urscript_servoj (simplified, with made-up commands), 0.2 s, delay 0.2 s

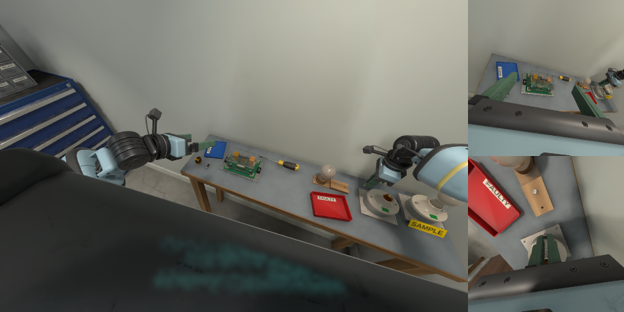R joints 80 42 -88 56 -96 76 -58, 555 -405 97, 0 0 -100, 95 -30 0, 8. L joints 8 56 -8 140 38 -52 -136, 419 246 280, 80 -40 -44, -30 -91 28, 110. Torso joints 519. Base. Camera 83 23 641, 63 19 -75, 29 -96 0
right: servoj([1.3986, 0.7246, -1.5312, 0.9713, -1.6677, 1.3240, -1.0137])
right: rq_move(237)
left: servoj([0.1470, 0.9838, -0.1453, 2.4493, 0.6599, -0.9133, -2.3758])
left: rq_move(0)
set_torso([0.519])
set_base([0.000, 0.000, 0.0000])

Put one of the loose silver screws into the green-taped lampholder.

right: servoj([1.4108, 0.8703, -1.5147, 0.9614, -1.6283, 1.3464, -1.8976])
right: rq_move(255)
left: servoj([0.1480, 0.9838, -0.1459, 2.4492, 0.6597, -0.9143, -2.3756])
